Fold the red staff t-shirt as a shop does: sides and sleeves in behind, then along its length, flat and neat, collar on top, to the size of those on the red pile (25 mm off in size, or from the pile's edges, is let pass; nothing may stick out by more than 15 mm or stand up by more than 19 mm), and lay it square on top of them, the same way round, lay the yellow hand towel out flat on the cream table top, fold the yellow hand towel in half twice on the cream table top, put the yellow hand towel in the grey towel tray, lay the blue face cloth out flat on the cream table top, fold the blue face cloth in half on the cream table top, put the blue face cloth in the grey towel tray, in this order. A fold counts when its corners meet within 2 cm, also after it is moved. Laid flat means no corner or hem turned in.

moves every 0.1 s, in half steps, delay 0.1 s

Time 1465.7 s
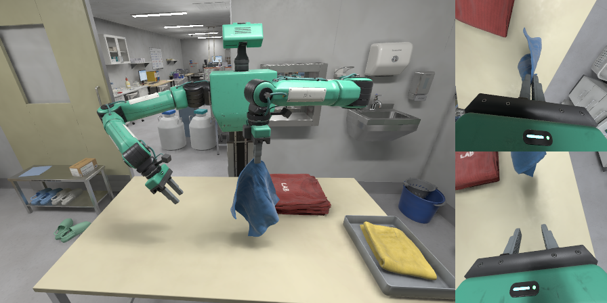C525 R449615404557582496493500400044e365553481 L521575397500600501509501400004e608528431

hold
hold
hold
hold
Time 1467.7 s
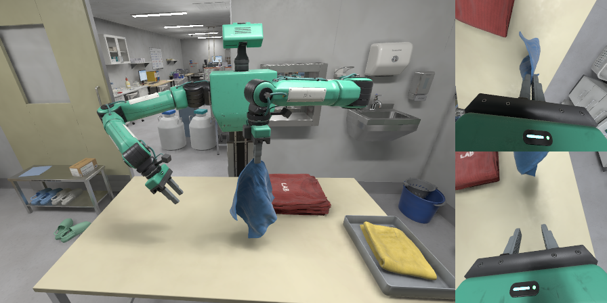C525 R449615404557582496493500400044e365553481 L521575397500600501509501400004e608528431

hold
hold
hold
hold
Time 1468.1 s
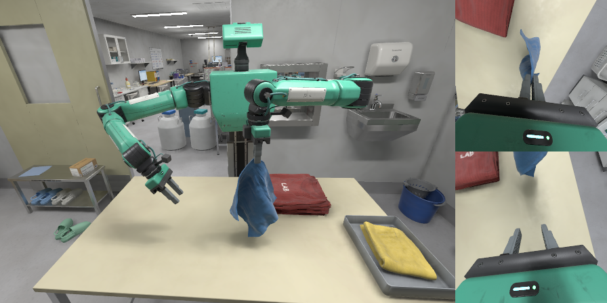C525 R449615404557582496493500400044e365553481 L521575397500600501509501400004e608528431

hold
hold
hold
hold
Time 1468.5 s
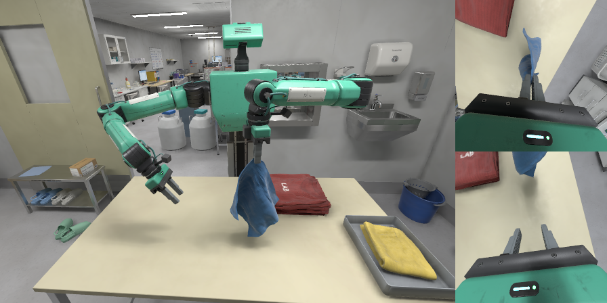C525 R449615404557582496493500400044e365553481 L521575397500600501509501400004e608528431

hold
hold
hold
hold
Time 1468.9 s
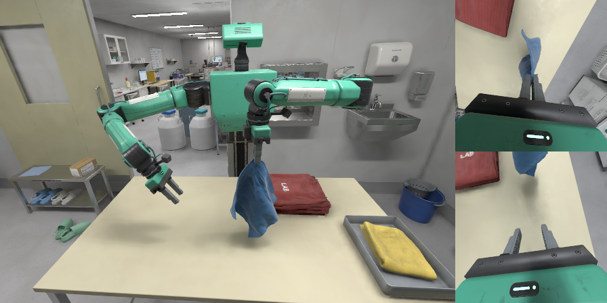C525 R449615404557582496493500400044e365553481 L521575397500600501509501400004e608528431

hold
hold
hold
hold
